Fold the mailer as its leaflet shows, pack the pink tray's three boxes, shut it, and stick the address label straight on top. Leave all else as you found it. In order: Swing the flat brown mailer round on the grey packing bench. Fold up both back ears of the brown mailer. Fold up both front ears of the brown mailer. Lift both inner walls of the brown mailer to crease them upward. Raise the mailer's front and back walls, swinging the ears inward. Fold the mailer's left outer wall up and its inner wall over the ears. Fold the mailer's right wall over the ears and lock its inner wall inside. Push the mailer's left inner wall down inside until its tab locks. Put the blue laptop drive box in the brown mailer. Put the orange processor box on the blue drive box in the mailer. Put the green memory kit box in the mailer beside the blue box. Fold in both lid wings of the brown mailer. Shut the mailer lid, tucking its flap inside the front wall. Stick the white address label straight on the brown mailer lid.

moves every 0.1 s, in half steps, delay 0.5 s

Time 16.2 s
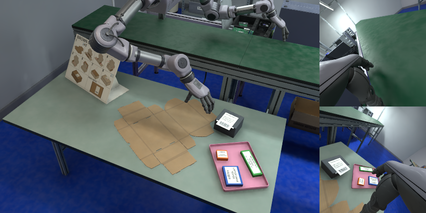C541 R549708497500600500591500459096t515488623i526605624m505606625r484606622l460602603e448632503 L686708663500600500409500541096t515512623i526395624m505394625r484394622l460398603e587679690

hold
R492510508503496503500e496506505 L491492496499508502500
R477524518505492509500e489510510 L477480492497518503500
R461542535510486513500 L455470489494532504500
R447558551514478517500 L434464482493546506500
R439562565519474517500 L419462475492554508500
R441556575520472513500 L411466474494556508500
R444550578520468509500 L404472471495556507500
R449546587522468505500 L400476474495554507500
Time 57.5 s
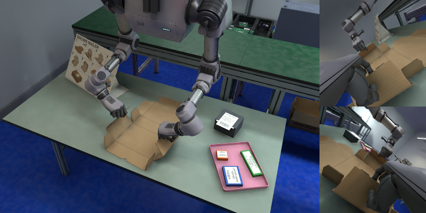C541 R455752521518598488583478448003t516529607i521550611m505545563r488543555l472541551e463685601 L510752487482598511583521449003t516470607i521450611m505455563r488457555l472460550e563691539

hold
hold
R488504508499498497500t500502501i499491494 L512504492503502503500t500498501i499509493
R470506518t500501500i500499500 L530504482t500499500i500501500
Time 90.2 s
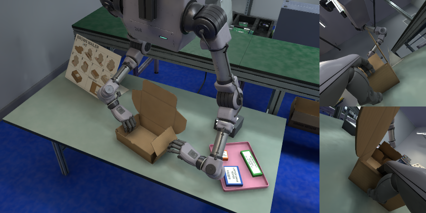C541 R464771522515598489580481442013t516538623i522568624m505566625r488566621l468565609e479683589 L523762477438562548549579462055t515489624i524418626m505418625r486418622l464417610e579689488

Ri500492498m500484493r500498500 L456500531485498480500i501487502
Rt502528487i500494498r500497500 L462506527480498476500i502480503
L471512522475498467500i502473504
L474516519470498463500i503465504
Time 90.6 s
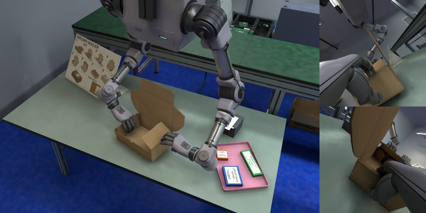C541 R464771522515598489580481442014t515537623i522566624m505564624r488565621l468565609e478683589 L516757483441567545553574458050t515489624i523428624m505419625r486418622l464417610e582687498

L473518517469496462500i504460505
L477522514470496463500i504454505
L480520511482496477500i505449504
Ri500496499 L483520510i505445502
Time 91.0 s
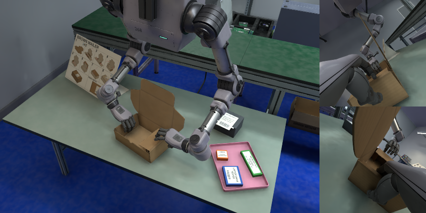C541 R464771523515598489580482442014t515535623i522565623m505563624r488563621l468565609e478683590 L512757486456583535565556449043t515489624i521444620m505417625r486418622l464417610e581686511

Li505444502
Rt504532485i500493498m500491497
Lm500501500
hold
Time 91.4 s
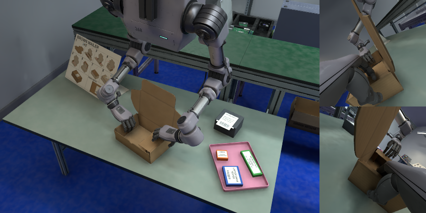C541 R463771523514598489580482442014t515535623i522565623m505563624r488563621l468565609e478683590 L511758487478596518576528441043t515488624i521445618m505417625r486418622l464417610e571684525

Rm500490496
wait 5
Lm500501499
hold
hold
hold
Lm500499501
hold
hold
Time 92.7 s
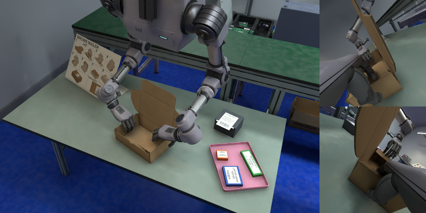C541 R463771523514598489580482442014t515535623i522565623m505563625r488563621l468565609e478683590 L511758487479596518576528441042t515488624i521444618m505418625r486418622l464417610e571684526

hold
hold
hold
hold
hold
hold
Lm500501500
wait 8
L481510498508502512500
L479502489516508522500
Rt504529486m500488496r500498499 L485500485521506527500i504461495
Rt503526487i499490497m500487495r500495499 L499494487524504530500t500496500i500505502r500501500
L502498495526502531500t500490499i498520505m500502499l500501500
Ri499489497 L499500502523500528500i498522505
Rr500498499 L497500501514498517500m500502500
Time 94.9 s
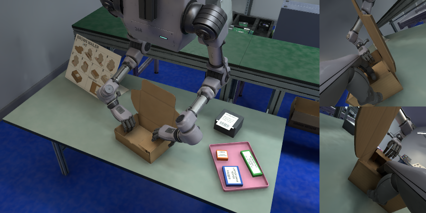C541 R464771523515598489579481442012t516539622i522566624m505564625r488564621l468565609e479683589 L509758486473594522573535441062t515488624i525404624m505418625r486418622l464417610e572687520

Li500505501
hold
Lt500502500i499507500m500497500r500499500l500499500
Rt502526487r500497499 Lm500497500
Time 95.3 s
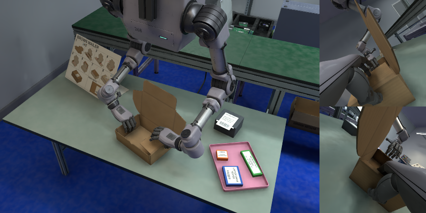C541 R464771522515598489579481442011t516539622i522566624m505564626r488563622l468565609e478683589 L507757485455580539561559447062t515488624i525403624m505419625r486418622l465418610e576688507

L498502504498502499500t501503501
L500506500490504489500
L498512499482508477500t501499501
L497512503477506472500
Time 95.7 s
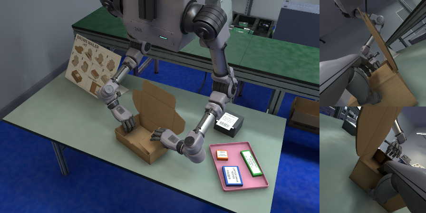C541 R464771522515598489579481442011t516539622i522566624m505564626r488563621l468565609e478683589 L507756485451577541558564450056t515487624i524411626m505420625r486418622l465418610e576689506

L494512504473502471500t500498500
L495510507473500471500
L494508504478500475500
Rt502525488m500487494r500496499 L497506503485500485500
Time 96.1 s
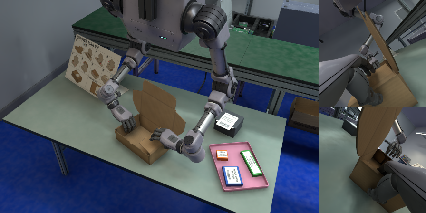C541 R464771522515598489579481442011t516539622i522566624m505564626r488563621l468565609e478683589 L507757485456581538561558446058t515491625i524418625m505418625r486417622l464417610e574689509

hold
hold
Lt499500499
Rr500498499 Lt500499499i500502500r500502500
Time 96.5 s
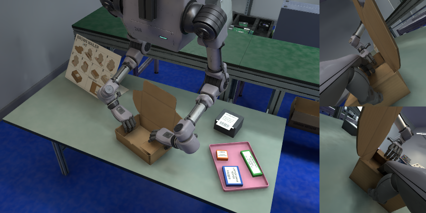C541 R464771522515598489579481442011t516539622i522566624m505564626r488563621l468565609e479683589 L506760485475594523569534436056t515489625i524418625m505417625r486417622l464417610e565688521

L501504498499500497500t500496500i500505500r500505500l501503500
L502510496495500496500t500495500
Rt501524488r500496499 L502514496495500496500t500499500i500501500r500505500l501503500
L501516498496500494500t500493500i500503500m500502500l501504500
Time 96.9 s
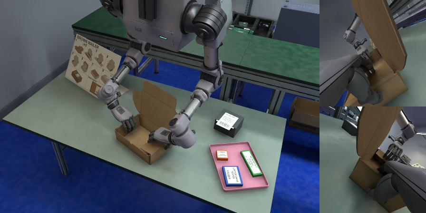C541 R464771522515598489579481442011t516539622i522566624m505564625r488563621l468565609e478683589 L506760485479596518571528435056t515489625i524418625m505417625r486417622l464417610e564687523

L501516498496500494500
L500518500497500497500t500493500i500504500m500503500r500502500l501503500
Rm500487494r500498499 L500518500t500494500i500505500m500503500r500503500l501503500
L501520498498500499500i500505500m500504500r500503500l501503500
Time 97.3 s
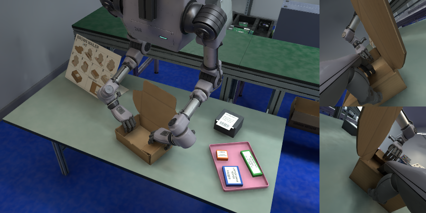C541 R464771522515598489579481442011t516539622i522566624m505564625r488563621l468565609e478683589 L507762485482597516571524434053t515487624i523420625m505417625r486422622l465420610e563688523

L502520496t500494499i500505499m500504500r500503500l501504500
Rr500496499 L502522496t501492498i500506499m500504499r500504500l501504500
L503520497498500499500t501491498i500506499m500504499r500504500
L503516497t501492499i500505500m500504500r500502499
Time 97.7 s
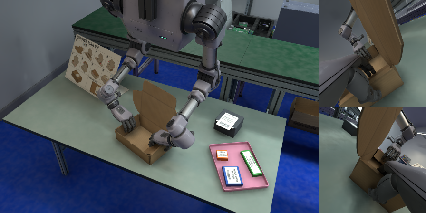C541 R464771522515598489579481442011t516539622i522566624m505564625r488563621l468565609e478683589 L507766485484598515572521434045t515481624i523423625m505420625r487425622l466424610e561688523

L503512499499500497500t500493499i500505500m500503500r500503499l500502500
Rt501523489i499489496r500498499 L503508499t500492499i500505500m500503500
Lt500491499i500507499m500503500l501503500
L502504501t500490498i500507498m500504499
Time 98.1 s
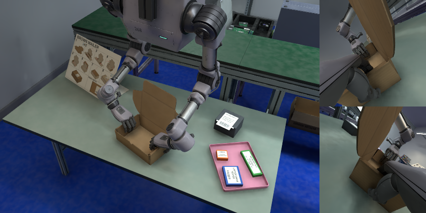C541 R464771522515598489579481442011t516539622i522566624m505564625r488563621l468565609e478683589 L508770484485598513572520433034t515476623i523429625m505425624r487429622l467429610e560689521

L502504501t501489497i499508498m500504499r500502500l501503500
Rr500496499 Lt501488497i499509498m500504499l501503500
Lt501488497i499509498r500503500
Lt501487497i499510498m500503500
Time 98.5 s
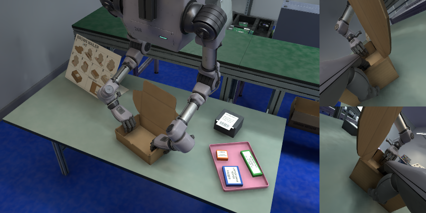C541 R464771522515598489579481442010t515539622i522566624m505563625r488563621l468565609e478683589 L508771483486598513572519433026t515472623i522431625m505429624r487431621l467431610e560689520

Rr500498500 Lt501485496i499510498m500504500r500503500
Lt502484495m500504499r500503499l500501499
Lt502482495i499511497m500505499r500503499l500502499
Rr500500499 Lt502481494i499512497r500503499
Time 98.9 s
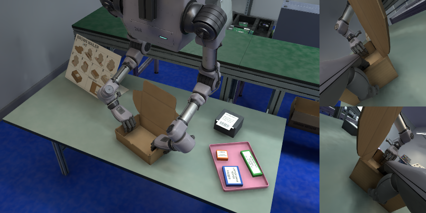C541 R464771522515598489579481442010t515539622i522565623m505563625r488562621l468565609e478683589 L509771483486598513572519433022t515469623i522433624m505432624r487433621l468434610e561689520

Lt502480494m500505499l500502500
Lt502479492i499512496
Rr500496499 Lt503478492i499512496r500503500
Lt503477492i499513496m500504498l500501500
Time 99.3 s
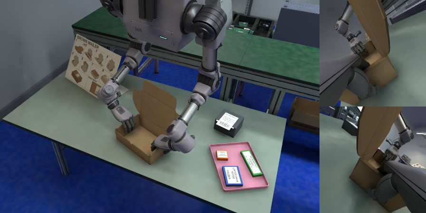C541 R464771522515598489579481442010t515539622i522565623m505563625r488562621l468565609e478683589 L509771483486598513572519433019t515469623i522435625m505434624r488434621l468435609e561689520

Lt503477491m500505498
R500500500495504496500 L499502502504496506500t503476491r500504499l500502500
R498500504488516488500r500498500 L501504498511490516500t503475490i499514495l500502500
R499500508480526480500 L504504495518484523500t504475490m500505498r500504499l500502500
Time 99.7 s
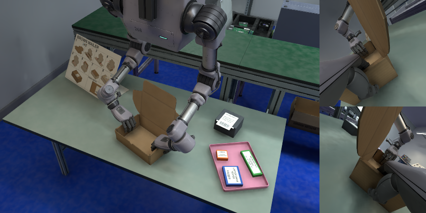C541 R464771522515598489579481442010t515540622i522565623m505563625r488563621l468565609e478683589 L509771483486598513572518433017t515468623i522436625m505435624r488435621l468436609e561689520

R497502512475532474500 L508502491522480529500t504474490i499514495r500505499l500504499
R495502511475532474500t503521491m500487494l500497500 L509502489522478529500t505475489m500506497r500506498l500506499
R492502509479530478500i500493498l500496500 L510500487518480523500r500508497l500506499
R491500511487522485500t507528486i500496499m500490496r500498499l500497500 L508500486512486516500t506473488i499514494m500506497r501507498l500502500
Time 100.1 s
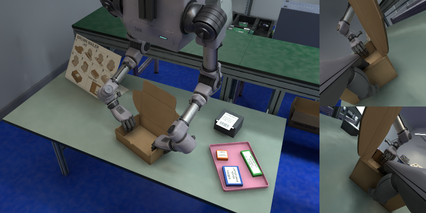C541 R464771523518597484576476439009t515540622i522564623m505563625r488563621l468565609e476683592 L509771482482597515573524436015t514466623i522437625m505436624r488436621l468436610e564689518

R490500509495510496500t507529486m500491496l501496501 L506500487504492506500l500503500
R494498504505500504500 L503498493496498494500l500504501
R501498503515492511500r500495498l501494501 L500496500489506484500
R510496498520490515500t506527487i499492498m500487495r501493498l501495501 L498496505485510478500
